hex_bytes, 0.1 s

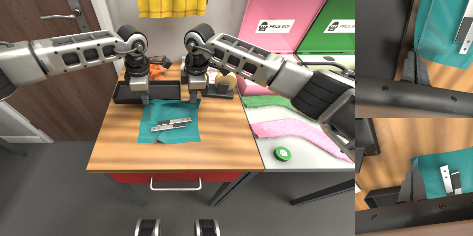R 55 398 398, 0 100 0, 3 0 -100, 2. L -112 399 393, 0 100 0, 7 0 -100, 2. Base. Head 0 52. Camera 1248, 0 79 62, 100 0 0

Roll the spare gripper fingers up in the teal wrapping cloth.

7FD7FD8467FE7FE813FFE8007F78487FD80282BFFF800800800800800
